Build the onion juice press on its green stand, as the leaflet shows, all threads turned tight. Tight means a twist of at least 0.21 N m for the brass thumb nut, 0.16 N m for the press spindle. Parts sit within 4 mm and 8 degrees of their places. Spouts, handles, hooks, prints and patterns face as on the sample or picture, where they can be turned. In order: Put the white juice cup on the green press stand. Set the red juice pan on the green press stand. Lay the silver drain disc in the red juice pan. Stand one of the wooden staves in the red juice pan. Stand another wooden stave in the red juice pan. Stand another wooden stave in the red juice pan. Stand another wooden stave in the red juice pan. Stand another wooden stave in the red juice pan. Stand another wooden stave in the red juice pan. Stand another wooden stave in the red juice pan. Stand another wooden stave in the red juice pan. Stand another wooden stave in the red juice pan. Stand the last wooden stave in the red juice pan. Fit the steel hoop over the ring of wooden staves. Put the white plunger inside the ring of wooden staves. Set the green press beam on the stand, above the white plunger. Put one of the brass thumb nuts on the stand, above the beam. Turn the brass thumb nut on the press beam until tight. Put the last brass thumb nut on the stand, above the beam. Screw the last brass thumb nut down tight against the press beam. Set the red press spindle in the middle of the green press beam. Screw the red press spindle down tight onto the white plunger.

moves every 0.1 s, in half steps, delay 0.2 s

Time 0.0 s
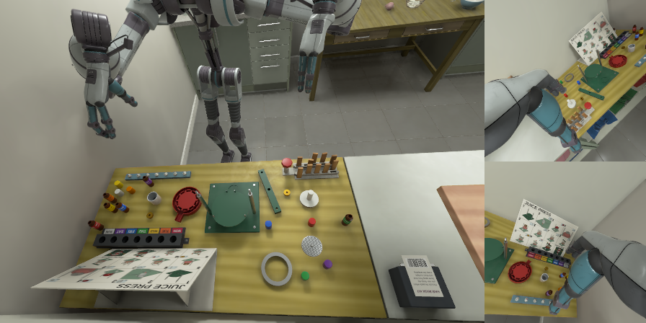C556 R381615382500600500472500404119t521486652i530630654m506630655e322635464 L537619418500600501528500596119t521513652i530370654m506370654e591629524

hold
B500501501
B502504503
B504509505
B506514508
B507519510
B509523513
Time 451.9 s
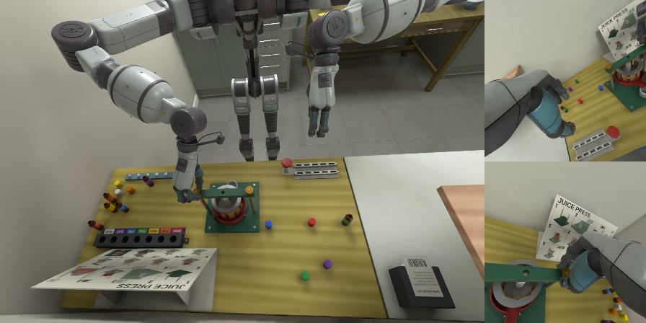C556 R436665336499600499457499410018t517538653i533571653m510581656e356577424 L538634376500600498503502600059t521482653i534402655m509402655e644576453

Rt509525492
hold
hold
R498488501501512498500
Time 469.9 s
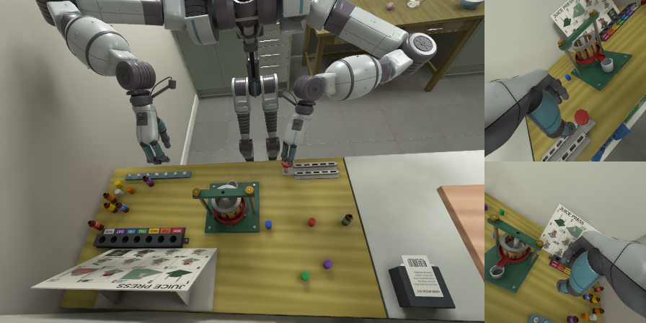C556 R407640369500600498496498400040t521528653i534589655m509588654e325563475 L522686385500600500537500593059t521482653i534402655m509402655e640635452

R465482540e469580555 L493518502
R475484526e482552538 L499502498
R490494514e493526517 L502502499
R497498503e501506502
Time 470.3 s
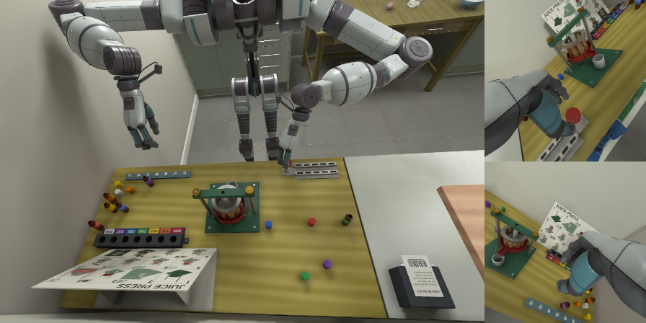C556 R398637379501600499497499400040t521528653i534589655m509588654e318581489 L520691386500600500540500592059t521482653i534402655m509402655e639638452

Re503498497
hold
hold
hold
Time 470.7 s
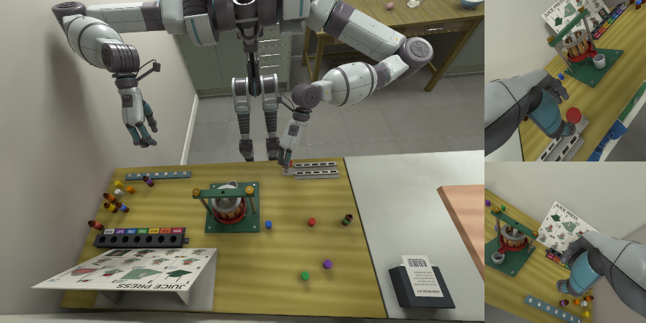C556 R398637379500600500497500400040t521528653i534589655m509588654e318582489 L520691386500600500540500592059t521482653i534402655m509402655e639639452

L500496500
L500494500
L500492500
L500492500
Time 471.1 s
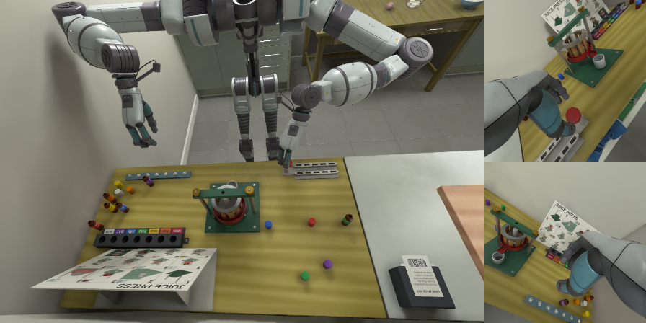C556 R398637379500600500497500400040t521528653i534589655m509588654e318582489 L520691386500600500540500592059t521482653i534402655m509402655e639638452

hold
L500498500
hold
hold
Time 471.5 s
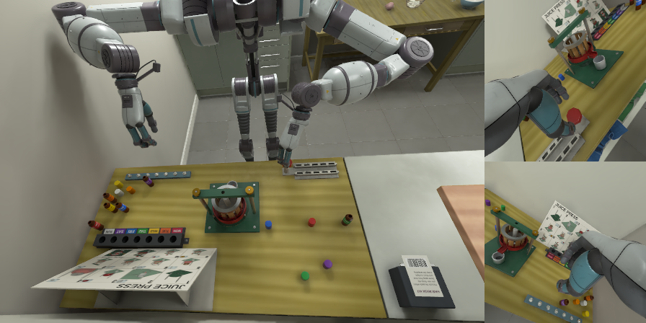C556 R398637379500600500497500400040t521528653i534589655m509588654e318582489 L520689386500600500540500592059t521482653i534402655m509402655e639638452

L500516500
L500534500
L499546502502502501500
L500546500e497510511
Re501500498 L500540500e497510510
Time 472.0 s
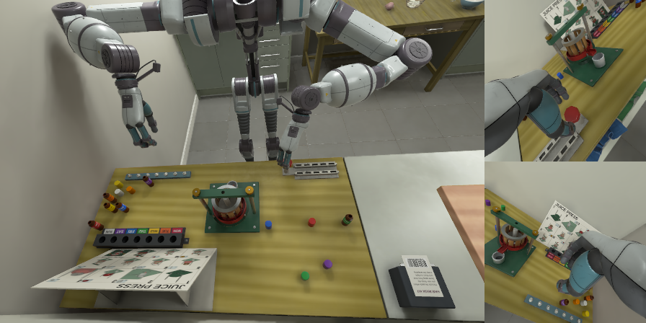C556 R398637379500600500497500400040t521528653i534589655m509588654e318582489 L520697386500600501541499591059t521482653i534402655m509402655e639640453

L500532500e498508508
R499508502502500501500 L499524502500500500500
L499502498
hold
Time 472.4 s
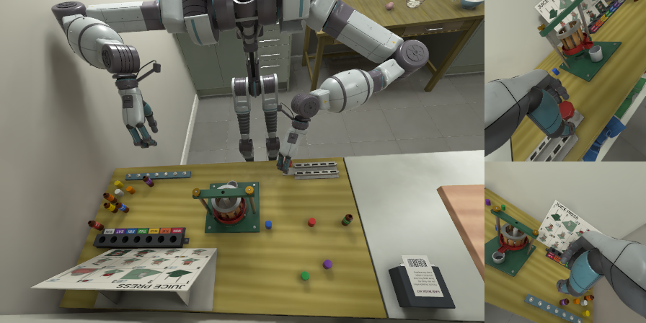C556 R398637379500600500497500400040t521528653i534589655m509588654e318581489 L520702386500600500541500591059t521482653i534402655m509402655e638642454

Lt500497500i500502500m500502500
Lt500494500i500505500m500505500
Lt500494500m500505500
Lt500496500i500505500m500505500
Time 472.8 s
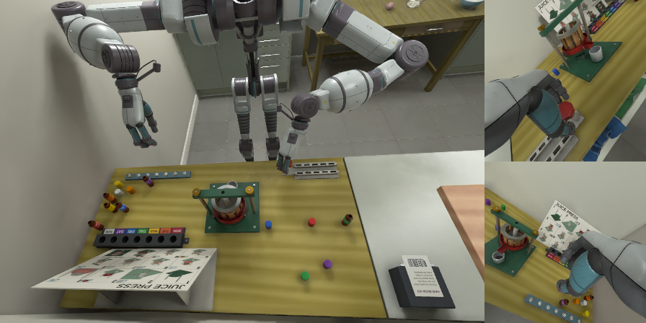C556 R398637379500600500497500400040t521528653i534589655m509588654e318581489 L520702386500600500541500591054t521479653i534404655m509404655e638642454

Lt500497500i500505500m500505500
Lt500497500i500505500m500506500
Lt500497500i500505500m500501500
Lt500496500i500505500
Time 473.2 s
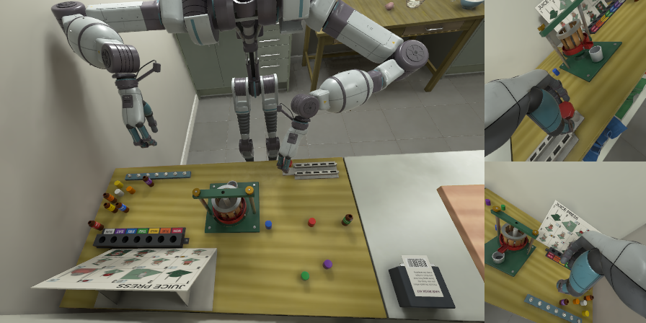C556 R398637379500600500497500400040t521528653i534589655m509588654e318581489 L520702386500600500541500591042t521474653i534412655m509411655e638642454

Lt500500499i499500500m500502499
Lt501492498i499504499m500506498
Lt502483497i499508498m500510497
Lt502477495i499511497m500512497
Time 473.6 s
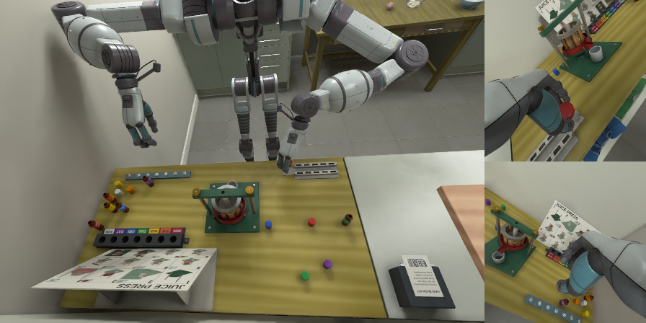C556 R398637379500600500497500400040t521528653i534589655m509588654e318581489 L520702386500600500541500591040t522473652i534413655m509412654e638642454

hold
Li498512498m499512497
Lt501478495
hold
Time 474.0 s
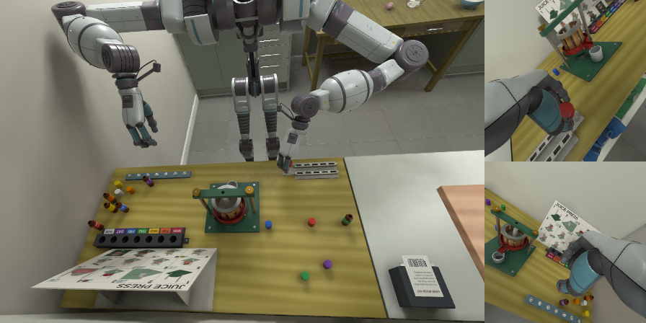C556 R398637379500600500497500400040t521528653i534589655m509588654e318581489 L520702386500600500541500591038t522472653i534414654m509413654e638642454

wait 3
L502502501
hold
hold
L502490501
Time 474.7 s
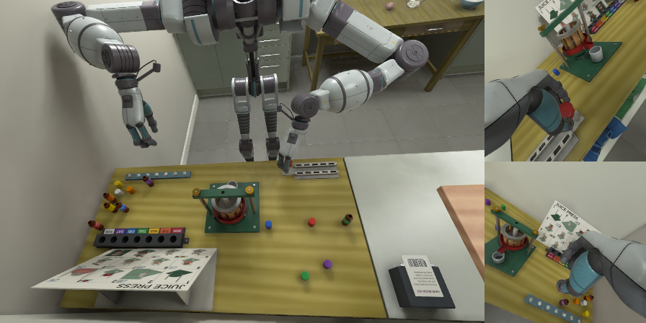C556 R398637379500600500497500400040t521528653i534589655m509588654e318581489 L520702386500600500541500591038t521472653i533414655m508413655e638642454

L502476501
L500464500
L500458500
L499456502
L499456502
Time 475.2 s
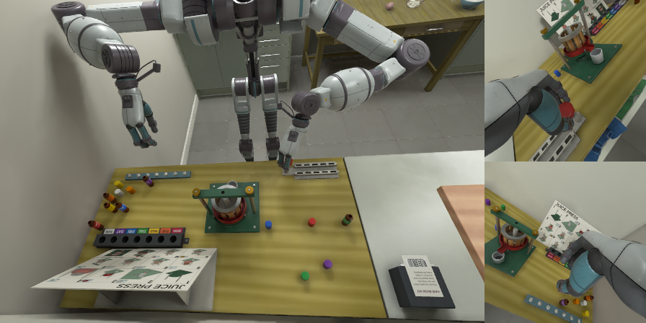C556 R398637379500600500497500400040t521528653i534589655m509588654e318581489 L520697386500600500541500591038t521471653i533414655m508413655e639640454

L500454500
L497450497500498500500
L477438493500490500500e481488459
L452428485500482500500
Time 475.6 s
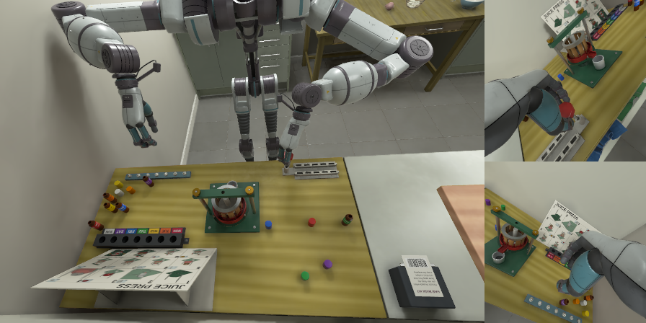C556 R398637379500600500497500400040t521528653i534589655m509588654e318581489 L520687386500600500541500591038t521471653i533414655m508413655e639637452

L422436474500472500500
L401454468502462501500
L390462462502458499500e360534370
L391458461501458498500e349520377
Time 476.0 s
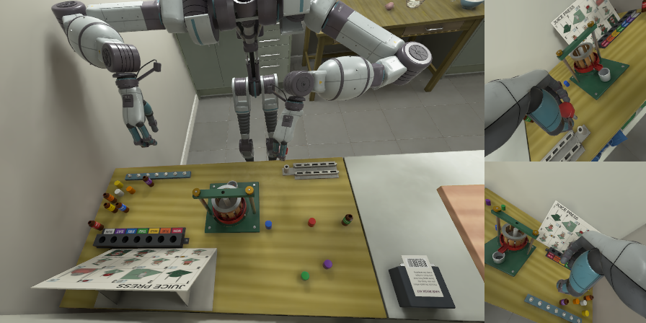C556 R398637380500600500497500400040t521528653i534589655m509588654e318581489 L509674382499600500525500597038t521472653i533414655m508413655e624641433

L397454452499456498500e347508391
L404454446499456498500e356478402
L410452437498456499500e377420404
L418450427498458499500e395374412
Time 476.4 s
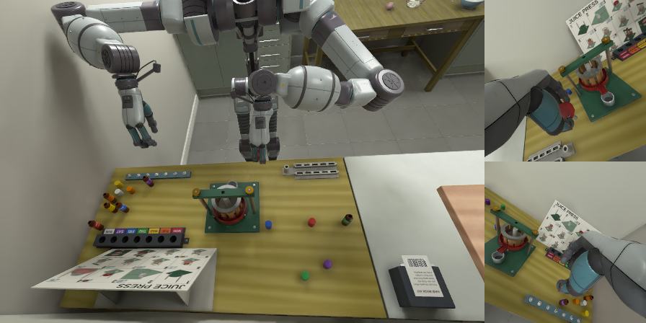C556 R398637379500600500497500400040t521528653i534589655m509588654e318581489 L484664371500600501490499599038t521471653i533414655m508413655e593642409

L429448418500458500500e408354426
L438446414500460500500e411350444
L446448417498462499500e414360459
L451452420498466499500t500478495i499512497e416376474
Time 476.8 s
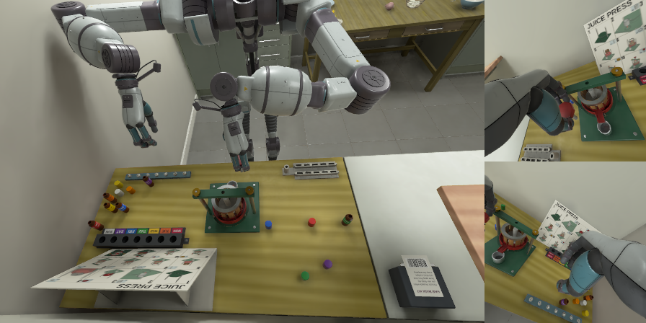C556 R398637379500600500497500400040t521528653i534589655m509588654e318581489 L470655357500600501463499593038t521471653i533414655m508413655e572613393

L458462433499470502500e427396486
L468472446498476501500e439414494
L481496467498486501500e461440499
L491514483498494499500e479462500
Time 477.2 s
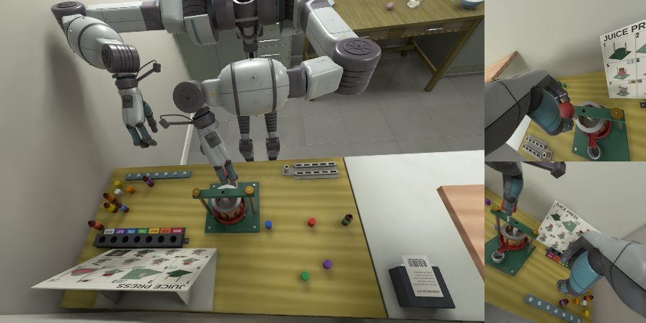C556 R398637379500600500497500400040t521528653i534589655m509588654e318581489 L460646341500600501441499581038t521472653i534414655m508413655e555590389

L498514493e494482500
Le502494501
L502496501499500502500
hold
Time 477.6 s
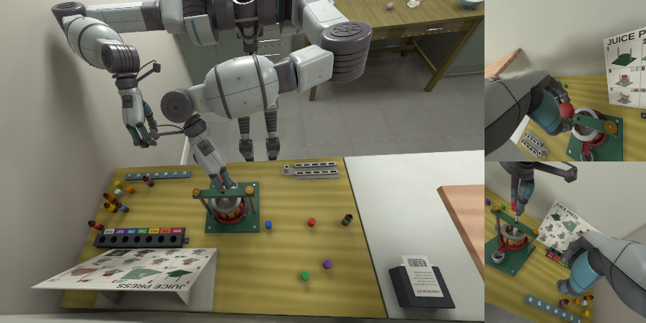C556 R398637379500600500497500400040t521528653i534589655m509588654e318582489 L458648337500600500437500578038t520472653i534414655m508413655e552585389

L499502502
L499508498502500501500
L499514496504500501500
L499512496
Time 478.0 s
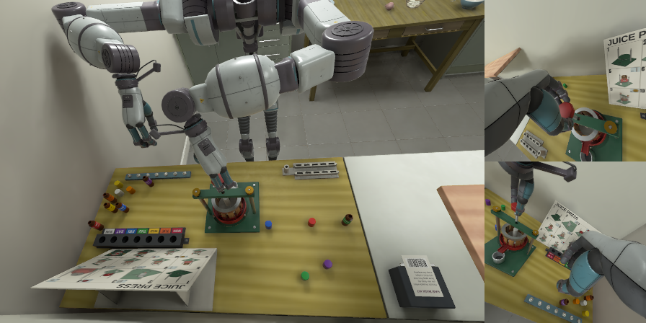C556 R398637379500600500497500400040t521528653i534589655m509588654e318582489 L458648337500600500437499578038t520472653i534414655m508413655e552585389

hold
hold
hold
hold
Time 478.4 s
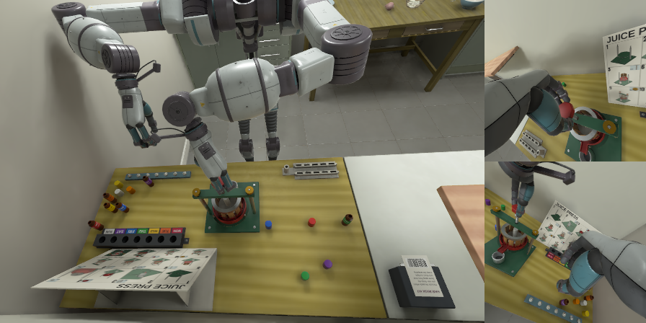C556 R398637379500600500497500400040t521528653i534589655m509588654e318582489 L458650336499600502437498578038t520472653i534414655m508413655e552586389

L501504498
L501510498
L502512501
L500512500
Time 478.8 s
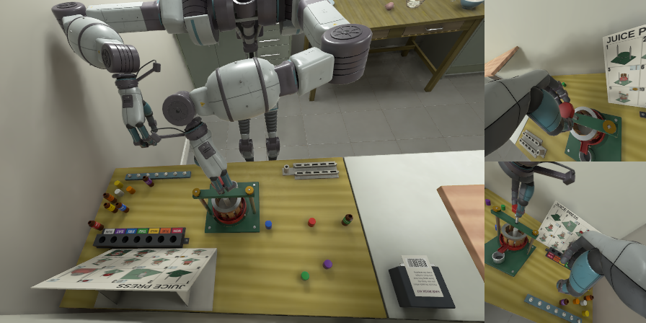C556 R398637379500600500497500400040t521528653i534589655m509588654e318582489 L458651336499600502437498578038t520472653i534414655m508413655e552587389

L500510500
L500512500
L500510500
L500512500
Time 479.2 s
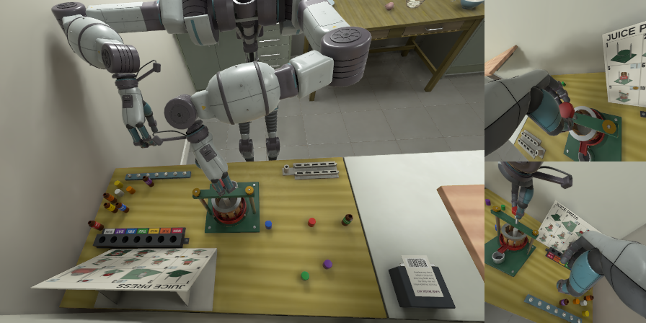C556 R398637379500600500497500400040t521528653i534589655m509588654e318582489 L458654336499600502437498578038t520472653i534414655m508413655e552589389

L500510500
L500510500
L500510500e502500501
L499512502e502500501
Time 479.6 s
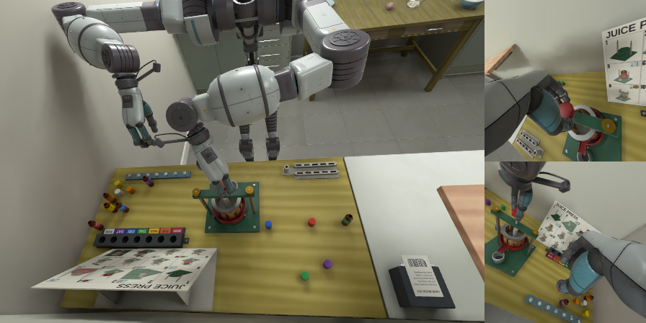C556 R398637379500600500497500400040t521528653i534589655m509588654e318582489 L458656336499600502437498578038t520472653i534414655m508413655e552590389

L499510502e502502501
L500510500t502477494e502506501
Le502506501
L500500500
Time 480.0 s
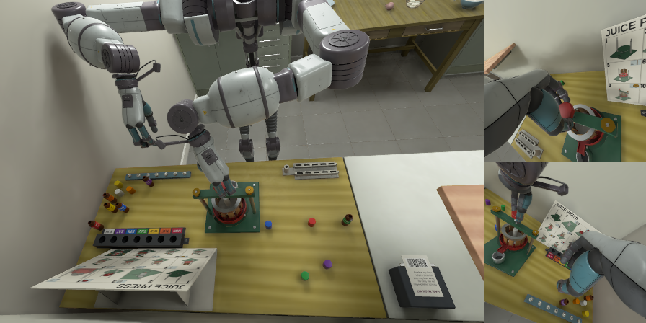C556 R398637379500600500497500400040t521528653i534589655m509588654e318582489 L458657336499600502437498578038t520472653i534414655m508413655e552590389

hold
L500500500
hold
hold
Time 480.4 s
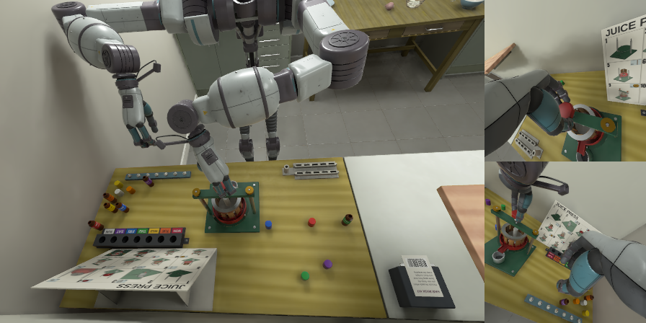C556 R398637379500600500497500400040t521528653i534589655m509588654e318582489 L458657336499600502437498578038t520472653i534414655m508413655e552590389

hold
L502502501
L502504501
L500506500
L500510500
hold
Lt503478495
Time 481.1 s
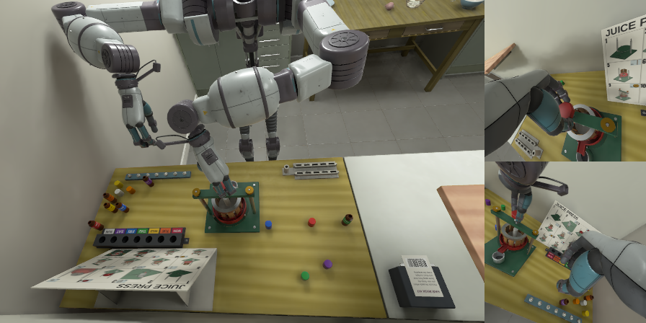C556 R398637380500600500497500400040t521528653i534589655m509588654e318581489 L458657336499600502437498578038t521472653i534414655m508413655e552590389

hold
hold
L500510500500522500500
L500510500500546500500
L500510500501566502500e564494509
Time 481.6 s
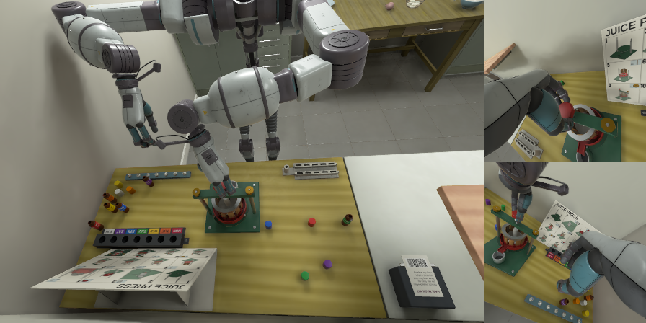C556 R398637380500600500497500400040t521528653i534589655m509588654e318582489 L458657336499600502442498581038t521472653i534414655m508413654e553590389

L500510500501578502500e578494513
L500510500500586500500e583502517
L500510500500588500500e580508518
L500510500499588502500e576512519
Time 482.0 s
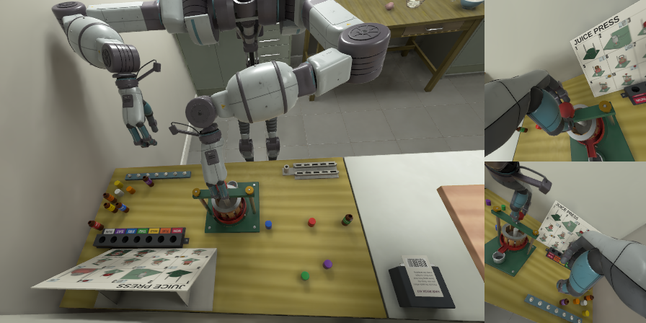C556 R398637380500600500497500400040t521528653i534589655m509588654e318582489 L458658337501600502500498600038t522472653i534414655m508414654e568589391

L500510500499586502500e568516518
L500510500499582502500e554518516
L500510500501578502500e538504514
L500510500501574502500e524504509
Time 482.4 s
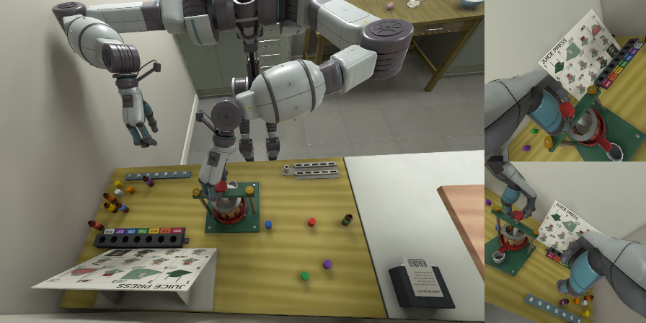C556 R398637380500600500497500400040t521528653i534589655m509588654e318582489 L458658337502600501552498585038t522472653i534414655m508414654e581590395

L500510500499570502500e515520505
L501510498499568502500e506536500
L501510498502566501500
L501510498502566501500e483568493
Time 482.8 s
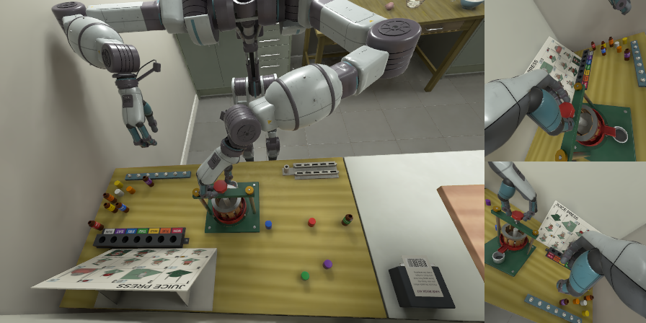C556 R398637380500600500497500400040t521528653i534589655m509588654e318582489 L458658337502600500591498542038t522472653i534414655m508414654e584593396

L501512498500564500500t500489498i499506499m500505499e475578492
L500512500500558500500t499500500i500501500m500500501
L500512500502542501500i500499500m500499500
L500512500502522501500t500501500
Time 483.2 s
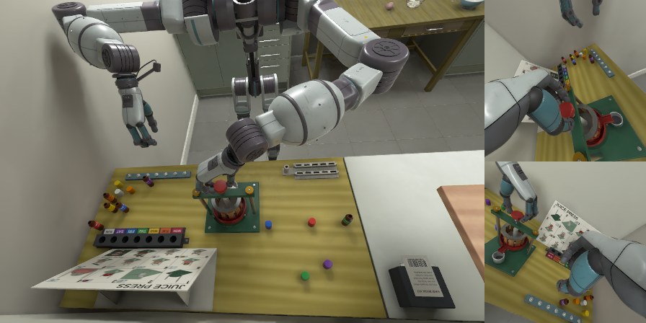C556 R398637380500600500497500400040t521528653i534589655m509588654e318582489 L458658337501600499600499500040t522474653i534414655m508413655e579605394

L501506498i500499500m500499499
Lt500500499i500499500m500499500
Lt500504500i500495500m500495500
Lt499508500i500490500m500492500
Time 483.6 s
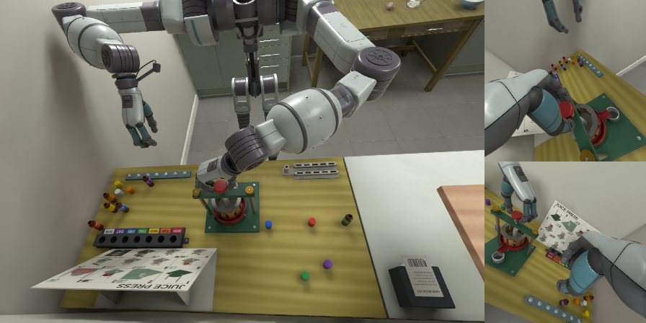C556 R398637379500600500497500400040t521528653i534589655m509588654e318582489 L458659337501600500600499494043t522475653i534412655m508411655e577607394

Li500491500m501492500
Lt500503500i500495500
L500502500500496500500i500499500
L502502501500476500500
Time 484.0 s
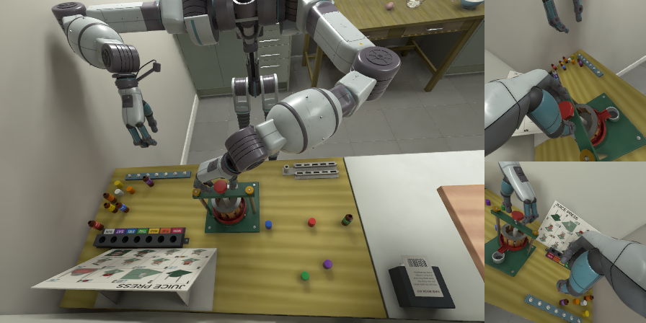C556 R398637379500600500497500400040t521528653i534589655m509588654e318582489 L458659337501600500600499495059t521482653i534402655m509402655e577607394

L502500501500454500500
L502498501499440502500e536462511
L501498502499434502500
L501500502501434502500
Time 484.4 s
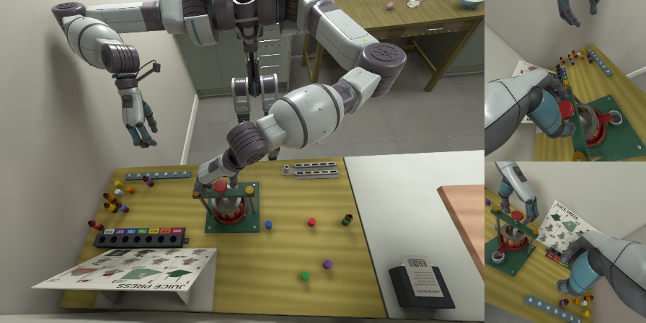C556 R398637379500600500497500400040t521528653i534589655m509588654e318582489 L459659337501600500596499529059t522482653i534402655m509402655e583603395

L499502502499434502500e513482506
L500500500499432502500
L498500501499432502500
L498500501498428499500
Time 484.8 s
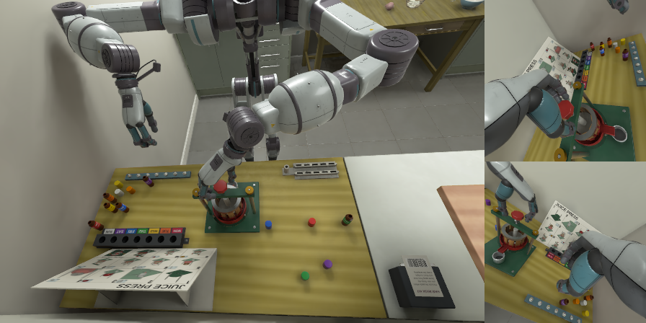C556 R398637379500600500497500400040t521528653i534589655m509588654e318581489 L459659337500600501570499572059t522482653i534402655m509402655e586597397

L498500501498422499500e461488484
L498500501500414500500
L496502501501406498500e423490477
L494500500501400496500
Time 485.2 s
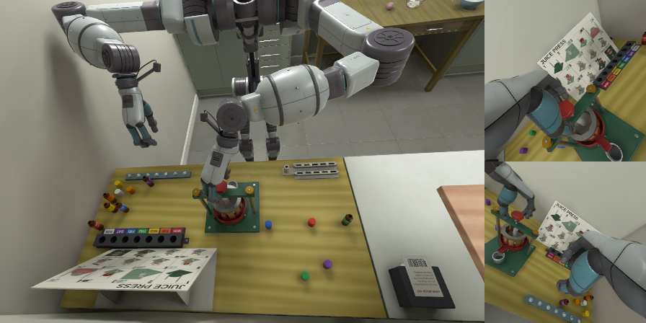C556 R398637379500600500497500400040t521528653i534589655m509588654e318582489 L459659337498600501525499597059t522482653i534402655m509402655e579596394

L494498498499396496500e392498476
L496504501501396496500e387508478
L496502501501396496500e386478484
L498500501503398497500e379432493
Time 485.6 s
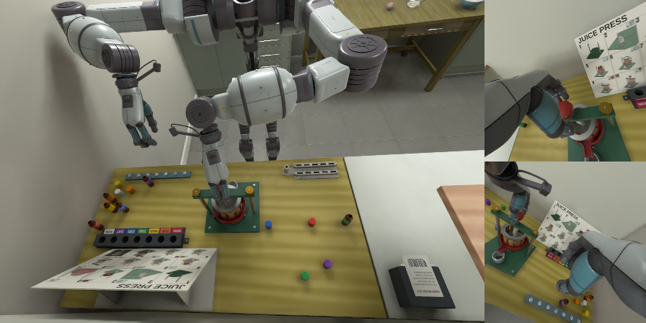C556 R398637379500600500497500400040t521528653i534589655m509588654e318582489 L458659337498600500452499588059t522482653i534402655m509402655e559596389

L498498499504398495500e378408503
L498496499501402496500e383414513
L498498499501418496500e406446513
L499496498503442497500
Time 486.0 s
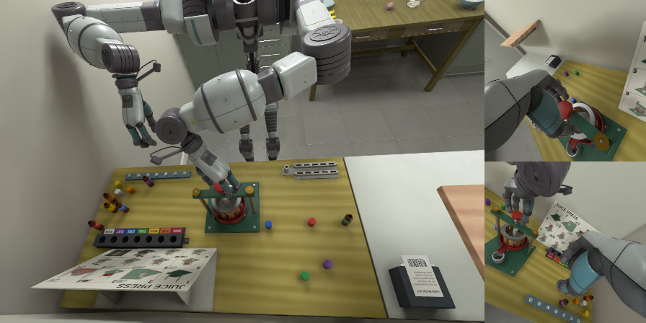C556 R398637379500600500497500400040t521528653i534589655m509588654e318581489 L458659337499600499403499525059t522482653i534402655m509402655e535581389

L500502500502470499500
hold
L502496501
hold
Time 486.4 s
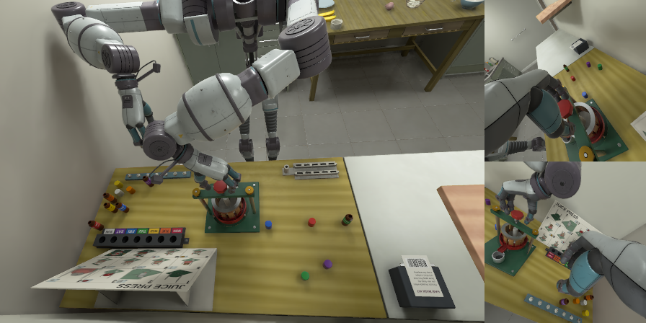C556 R398637379500600500497500400040t521528653i534589655m509588654e318582489 L458659336499600500400499505059t522482653i534402655m509402655e528580390

L499498502
L500494500
L500490500t500497500i500503500m500503500e498488501
Lt500495500i500505500m500505500
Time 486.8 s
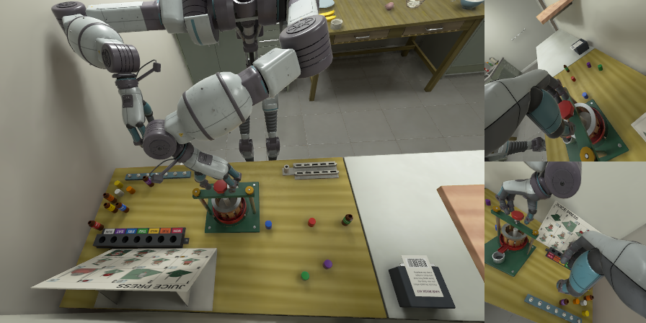C556 R398637380500600500497500400040t521528653i534589655m509588654e318581489 L458658337499600500400499506059t522482653i534402655m509402655e528579390

Lt500495500i500505500m500505500
Lt500496500i500506500m500505500
Lt500497500i500506500m500505500
Lt500497500i500506500m500505500
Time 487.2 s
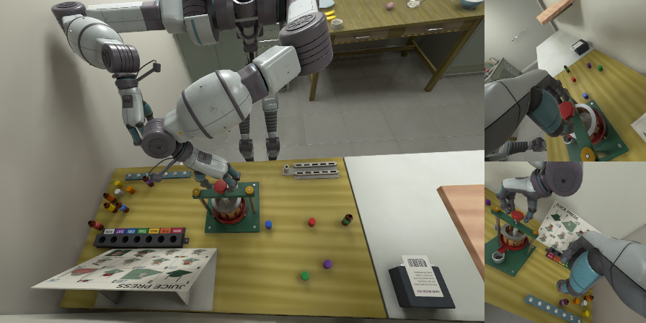C556 R398637379500600500497500400040t521528653i534589655m509588654e318582489 L458657337500600500400500506047t522476653i534409655m509409655e528578390

Lt500497500i500501500m500505500
Lt500496500m500500499
Lt499496500
Lt500499500i499503499m500503499
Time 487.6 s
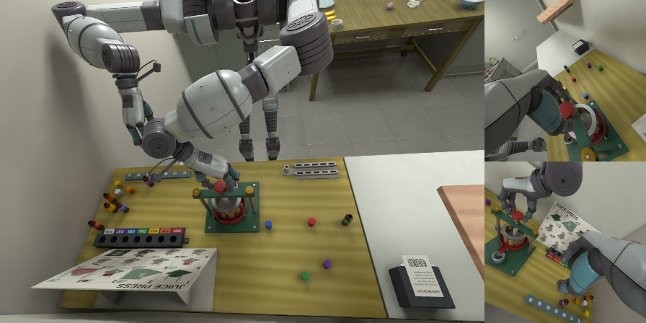C556 R398637379500600500497500400040t521528653i534589655m509588654e318581489 L458657337500600500400500506042t522473653i534410655m509411655e528578390

Lt500491498i499508498m500508498
Lt501483496i499513497m500512497
Lt502479494i499514497m499513496
Lt502479495
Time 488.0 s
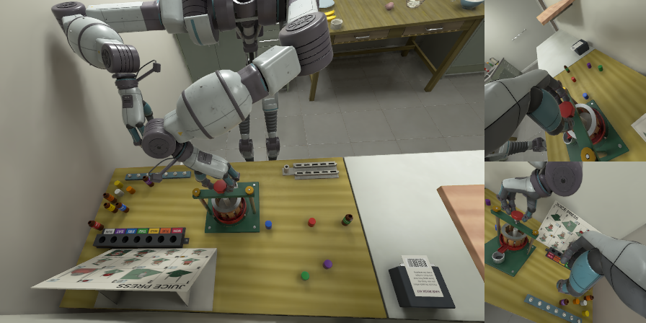C556 R398637379500600500497500400040t521528653i534589655m509588654e318582489 L458658337500600500400500506039t522471653i534412654m509412654e528578390

hold
hold
L498500501500524500500e505462506
L498500501500552500500e522444509
L499500502500578500500
